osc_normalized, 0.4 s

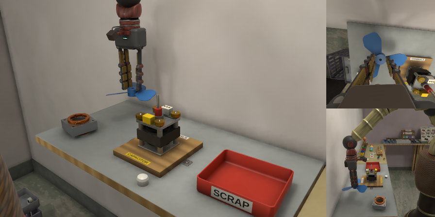R 633 387 134, -1 -1 -100, 37 -93 1, 35. Camera 171 -415 422, 54 75 -38, 80 -59 -1

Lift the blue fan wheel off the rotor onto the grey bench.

[0.006, 0.042, -0.423, 0.000, 0.000, 0.000, 0.98]
